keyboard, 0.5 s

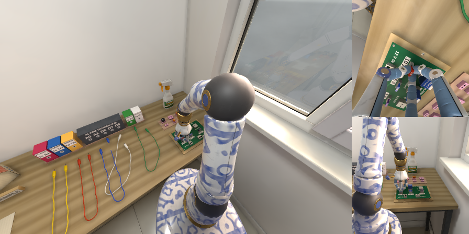R 43 626 405, 1 100 -3, -55 3 83, 1, tips 0 -6 143, 5 9 145, -5 8 145. Camera 1539, 0 73 69, 100 0 0

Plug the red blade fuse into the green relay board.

> x1 thumb 0 -9 5 index 11 6 8 middle -11 6 8
